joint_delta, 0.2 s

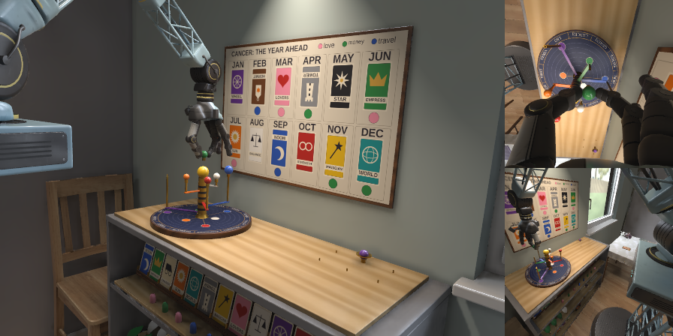R joints -24 45 -20 90 18 49 4, 787 137 1132, 0 0 -100, 99 -12 0, 21, tips 0 -23 175, 30 96 176, 0 21 178, -30 94 177. Torso joints 716. Camera -181 -782 1301, 80 58 -16, 59 -80 5

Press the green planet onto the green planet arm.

R491512508489503496510485t500509497i500500500m500487496r500500500
